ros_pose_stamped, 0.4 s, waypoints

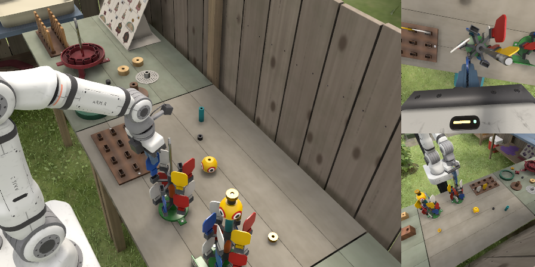R 417 78 1093, 17 3 -99, 23 -97 1, 2. Base. Camera 98 -665 1939, 40 61 -68, 84 -54 1
pose: {position: {x: 0.4166, y: 0.0784, z: 1.0925}, orientation: {x: -0.990, y: -0.115, z: -0.085, w: 0.007}}
gripper: {position: 0.0023}
base: {forward: 0.0000, left: 0.0000, turn_left: 0.000}

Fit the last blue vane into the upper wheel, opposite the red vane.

pose: {position: {x: 0.4166, y: 0.0784, z: 1.0833}, orientation: {x: -0.990, y: -0.117, z: -0.083, w: 0.010}}
gripper: {position: 0.0003}
base: {forward: 0.0004, left: 0.0000, turn_left: 0.000}
